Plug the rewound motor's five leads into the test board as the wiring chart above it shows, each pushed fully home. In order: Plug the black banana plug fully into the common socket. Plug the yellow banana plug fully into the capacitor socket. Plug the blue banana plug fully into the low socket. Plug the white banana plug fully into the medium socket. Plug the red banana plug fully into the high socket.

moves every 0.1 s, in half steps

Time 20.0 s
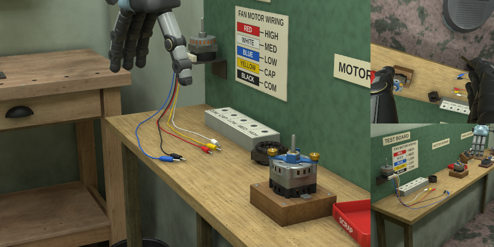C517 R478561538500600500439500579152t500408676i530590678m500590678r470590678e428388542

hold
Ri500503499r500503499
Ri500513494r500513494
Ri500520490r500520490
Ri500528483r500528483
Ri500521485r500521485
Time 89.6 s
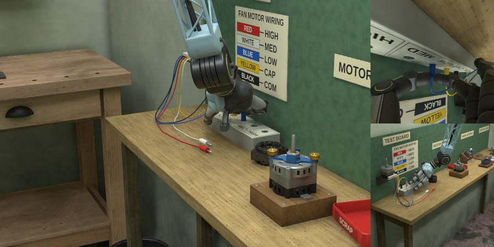C517 R531616646532558574408503538004t500485658i530594677m500513660r470594676e468469574

Rt500514491m500479487
hold
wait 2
R500500502
R500498502
hold
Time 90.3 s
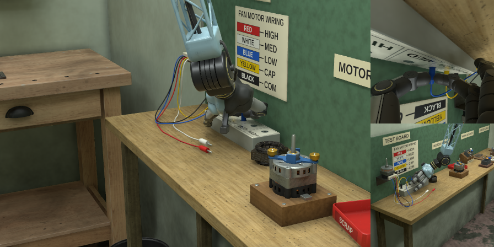C517 R531617646532559574408502538004t500485659i530594677m500513660r470595676e468471573

Rt500513492m500481489r500500501
Rt500511493i500499500m500484491r500499501
Rt500512492m500482489r500499501
Rt500510494m500486492
R500498500t500503498i500501500m500495497r500501500
R498500500t500499500m500501500
R498500498
R499500496t500499500
R496498487t500498500m500502500
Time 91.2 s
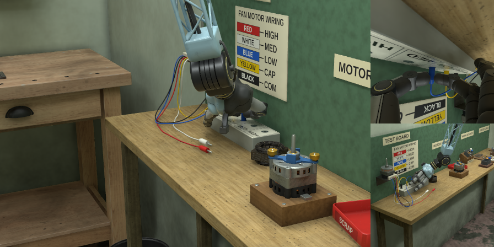C517 R530617645532559574408502538006t500484659i530595677m500513660r470595677e468471573

R491496479t500496500i500508496m500504500r500508495
R484492468t500494500i500517491m500507500r500516491
R483488461t500492499i500521487m500509500r500520487
R488486472492496497500t500490500i500519487m500510500r500516489
R492486485483492494500t500489500i500513490m500510500r500513490
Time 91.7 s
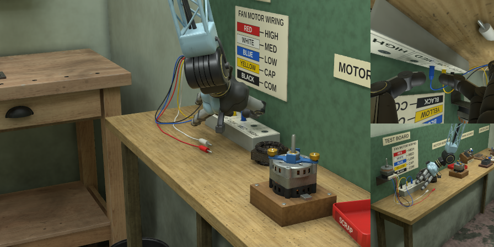C517 R527614637532561572407506537026t500474658i530618663m500524660r470616664e468466570

R489486492475488492500t500492500i500509493r500508494
R485484494469486490500r500505496
R483484494467484489500t500498500r500504497
R480486497465484489500i500501499
R478488499465484489500e479448562
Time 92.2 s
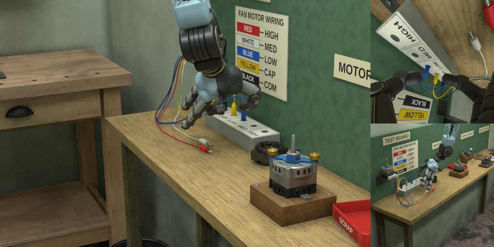C517 R523610635530576557405523519038t500468658i530624658m500529660r470624657e464451582

R475490503465484491500
R473492502467486491500
R471494506467484491500i500502498
R469496508465484493500
R471498508465484493500
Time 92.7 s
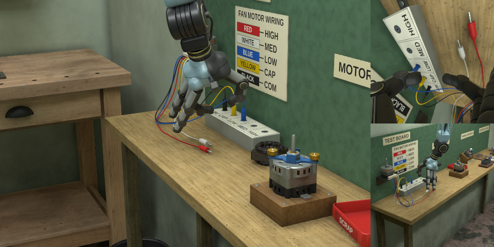C517 R515609636530588536406534496038t500468658i530623659m500529660r470625657e456441603

R470500510465484493500
R468502510465484493500
R468504512465484493500
R470504512465484493500
R472506512465484493500
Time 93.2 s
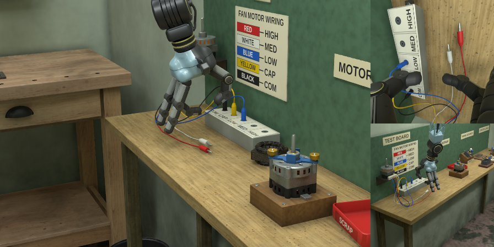C517 R507610638532594512411534470038t500468658i530623659m500529660r470625657e442438630

R472508510464484495500
R472510510464486495500
R474510511464486495500
R476510513464484497500
R479512509464484497500
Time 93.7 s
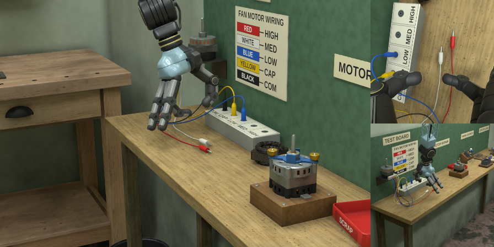C517 R500612640536593487418524447038t500468658i530623659m500529660r470625657e428443649

R483514506464484497500
R485514506466484497500
R487514506466484497500
R490516503466484499500e479542531
R496516501466486499500e484544526
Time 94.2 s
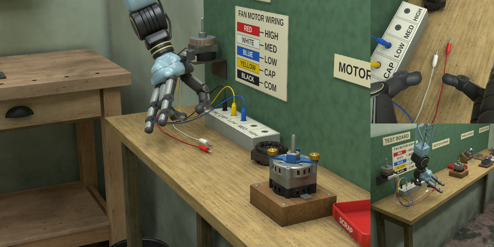C517 R497615640541584464428505431038t500468658i530623659m500529660r470625657e422451658

R498516500466486499500i500503497e489546521
R501514496472488498500
R501510496480492499500
R500504498
hold
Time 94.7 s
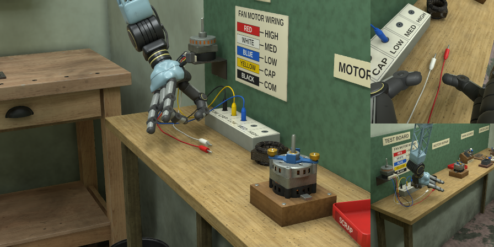C517 R497618639544576452434492426038t500468658i530622659m500529660r470624657e421460661

hold
hold
R505510495498498500500t500504500i500502498m500496500
R510520489t500505500m500495500
R514528484500500500500t500505500m500495500
